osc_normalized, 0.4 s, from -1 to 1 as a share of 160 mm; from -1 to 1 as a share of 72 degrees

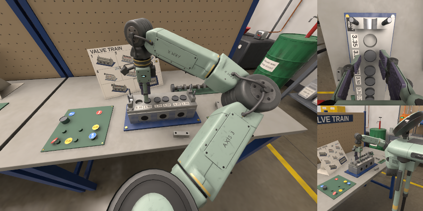R 632 2 145, 1 0 -100, 100 0 1, 44. Base. Head -7 45. Camera 237 -10 461, 70 -9 -70, -12 -99 0

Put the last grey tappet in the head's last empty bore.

[0.004, 0.376, 0.318, 0.000, 0.000, 0.000, 0.27, 0.000, 0.000, 0.000, 0.000, 0.000]
